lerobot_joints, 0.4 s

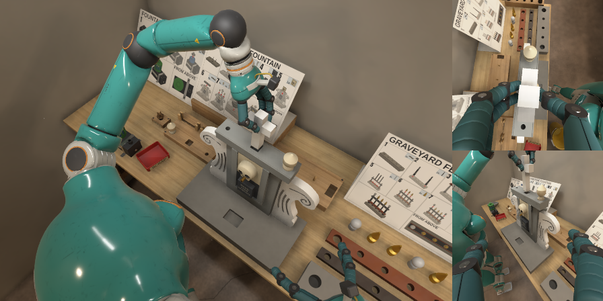R joints 115 129 -82 118 164 -69 30, 331 -296 429, 28 84 -47, 95 -32 0, 126, tips 0 -75 145, 12 74 147, -12 74 147. L joints 130 54 -63 84 -59 93 -90, 437 13 492, 13 -39 -91, -95 -32 0, 19, tips 0 19 145, 12 -17 147, -12 -18 147. Torso joints 459. Base. Camera 107 -317 1063, 31 45 -83, 82 -57 0
{"right_j1.pos": 115.0, "right_j2.pos": 128.9, "right_j3.pos": -82.2, "right_j4.pos": 117.6, "right_j5.pos": 163.8, "right_j6.pos": -68.7, "right_j7.pos": 30.4, "right_grip.pos": 100, "right_thumb_x.pos": 0.0, "right_thumb_y.pos": -74.6, "right_thumb_z.pos": 145.4, "right_index_x.pos": 11.5, "right_index_y.pos": 73.6, "right_index_z.pos": 147.1, "right_middle_x.pos": -11.5, "right_middle_y.pos": 73.8, "right_middle_z.pos": 146.8, "left_j1.pos": 130.5, "left_j2.pos": 53.8, "left_j3.pos": -62.6, "left_j4.pos": 84.5, "left_j5.pos": -58.8, "left_j6.pos": 92.9, "left_j7.pos": -89.8, "left_grip.pos": 15, "left_thumb_x.pos": 0.0, "left_thumb_y.pos": 19.1, "left_thumb_z.pos": 145.5, "left_index_x.pos": 11.5, "left_index_y.pos": -16.6, "left_index_z.pos": 146.8, "left_middle_x.pos": -11.5, "left_middle_y.pos": -17.9, "left_middle_z.pos": 146.7, "t1.pos": 458.6, "forward.pos": 0.0, "left.pos": 0.0, "turn_left.pos": 0.0}

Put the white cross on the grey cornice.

{"right_j1.pos": 115.0, "right_j2.pos": 128.9, "right_j3.pos": -82.2, "right_j4.pos": 117.6, "right_j5.pos": 163.8, "right_j6.pos": -68.7, "right_j7.pos": 30.4, "right_grip.pos": 100, "right_thumb_x.pos": 0.0, "right_thumb_y.pos": -74.7, "right_thumb_z.pos": 145.4, "right_index_x.pos": 11.5, "right_index_y.pos": 72.7, "right_index_z.pos": 146.4, "right_middle_x.pos": -11.5, "right_middle_y.pos": 73.7, "right_middle_z.pos": 146.9, "left_j1.pos": 129.4, "left_j2.pos": 54.5, "left_j3.pos": -62.6, "left_j4.pos": 86.6, "left_j5.pos": -59.4, "left_j6.pos": 91.5, "left_j7.pos": -88.9, "left_grip.pos": 4, "left_thumb_x.pos": 0.0, "left_thumb_y.pos": 9.7, "left_thumb_z.pos": 142.3, "left_index_x.pos": 11.5, "left_index_y.pos": -9.3, "left_index_z.pos": 144.5, "left_middle_x.pos": -11.5, "left_middle_y.pos": -12.7, "left_middle_z.pos": 145.3, "t1.pos": 458.6, "forward.pos": 0.0, "left.pos": 0.0, "turn_left.pos": 0.0}
